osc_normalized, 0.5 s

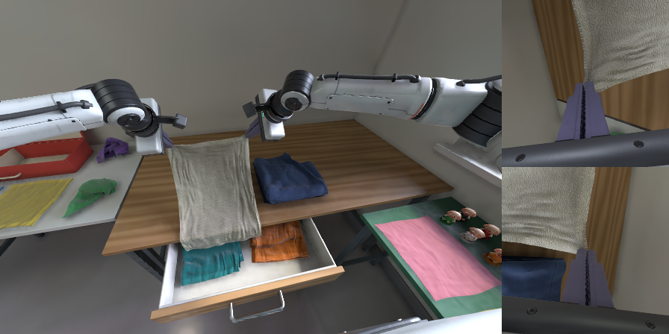R 649 -118 1068, 64 26 -72, 75 -1 66, 2. L 651 152 1063, 66 3 -75, -75 1 -66, 2. Base. Head -12 42. Camera 152 -17 1369, 73 -15 -67, -21 -98 0

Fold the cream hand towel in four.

[0.424, -0.003, -0.226, -0.005, -0.050, 0.008, 0.99, 0.421, -0.004, -0.224, -0.004, -0.043, -0.005, 0.97, 0.000, 0.000, 0.000, 0.000, 0.000]
